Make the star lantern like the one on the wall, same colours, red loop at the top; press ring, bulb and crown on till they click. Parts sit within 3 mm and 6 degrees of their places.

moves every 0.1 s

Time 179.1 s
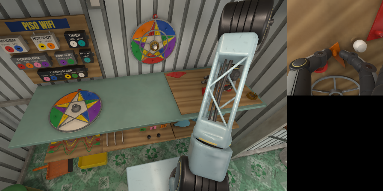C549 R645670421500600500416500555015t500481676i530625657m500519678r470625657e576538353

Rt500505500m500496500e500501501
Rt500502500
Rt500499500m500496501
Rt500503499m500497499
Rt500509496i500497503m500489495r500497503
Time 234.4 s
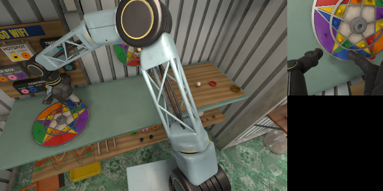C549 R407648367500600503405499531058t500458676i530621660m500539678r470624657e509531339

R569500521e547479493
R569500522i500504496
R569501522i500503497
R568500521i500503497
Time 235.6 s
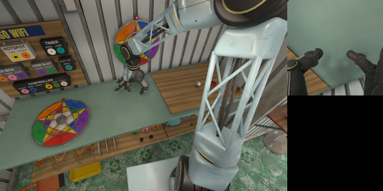C549 R496649394500600502405499531058t500458676i530615665m500539678r470624657e555512320

R567500521500500500500i500506495e501494484
R568500522e502497490
R568500522e502498496
R567499522500500499500i500505496e502500500
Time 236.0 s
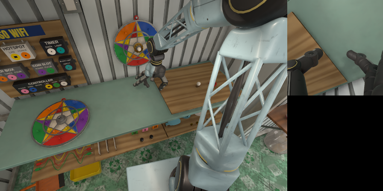C549 R525648403499600502405499530058t500458676i530618663m500539678r470624657e557510315

R568500522i500505496e505502505
R568501521i500505496e507504508
R568500521500501499500i500504496e506505511
R567500521i500503497e507507514
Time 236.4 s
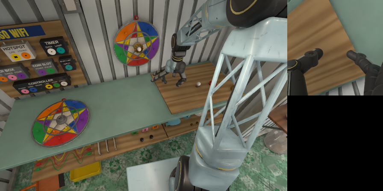C549 R555648412499600501405499531058t500458676i530622659m500539678r470624657e560512318

R567500522500500499500e509509517
R568501522e511511520
R568500521500500499500e511512522
R568500521e512514524
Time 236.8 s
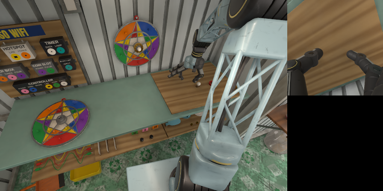C549 R584648422499600501405499531058t500458676i530624657m500539678r470624657e565516326

R568501521e513517526
R568501521e511519529
R568501521e512522531
R567503522e514526533
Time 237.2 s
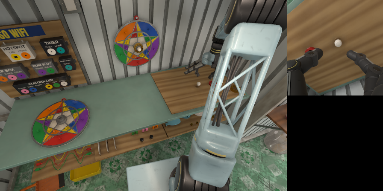C549 R614648431499600501405499530058t500458676i530625657m500539678r470624657e571525338

R565509520e515530535
R552521516e512530534
R535531511e508528530
R517532506500500499500e504520521
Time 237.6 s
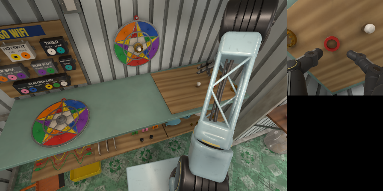C549 R637656438499600500405499530058t500458676i530625657m500539678r470624657e576537352

R504525502
R499513499
hold
hold
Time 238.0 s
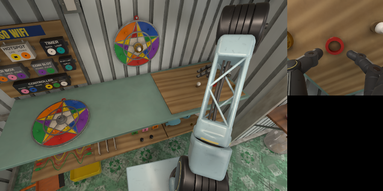C549 R638663438500600500405500530058t500458676i530625657m500539678r470624657e577541356

hold
R499505500t500502500m500498500
R499511500500501500500t500505500m500495500
R500514499
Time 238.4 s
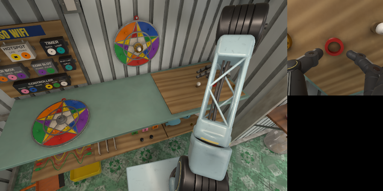C549 R638665438500600500405500531055t500459676i530625657m500537678r470624657e577541356

R500513499t500505500m500495500
R500510500t500505500m500495500
R499506500t500505500m500495500
R500502500t500505500m500495500
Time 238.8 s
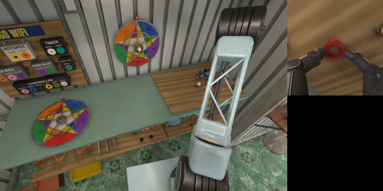C549 R638670438500600500405500531042t500466676i530625657m500531678r470624657e578543357

R500500500t500505500m500495500
Rt500505500m500495500
Rt500505500m500495500
Rt500505500m500495500
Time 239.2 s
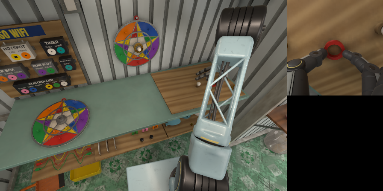C549 R638670438500600500405500531035t500470676i530625657m500528678r470624657e578543358

Rt500505500m500494500
Rt500505500
Rt500505500m500494500
Rt500504499i500499501m500493498
Rt500511496i500494505m500482493r500496504
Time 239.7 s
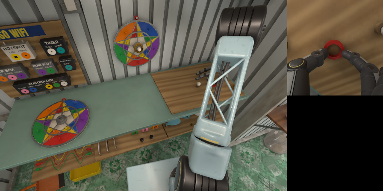C549 R638669438500600500405500531030t500472677i530624657m500526679r470624657e578543357

Rt500518493i500493506m500472488r500493506
Rt500520492i500492506m500469487r500493506
R500500500i500492506r500492506
R500492500i500492506r500492506
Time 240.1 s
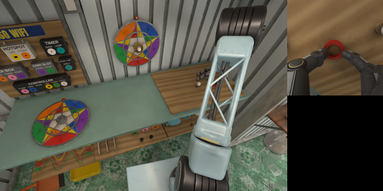C549 R638669438500600500405500531030t500472676i530614665m500526679r470615665e578543357

R499481499i500492505r500492506
R497465499i500492505r500492505
R491455497i500492505r500493504
R474459492i500492505e479476480
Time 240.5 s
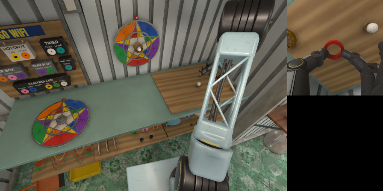C549 R635654437500600501405500531030t500472676i530605671m500526679r470605671e575537352

R455471486i500492505r500494503e470473477
R442486483i500493503r500493503e468474476
R440494481500500501500e470477476
R440499481i500497501r500494503
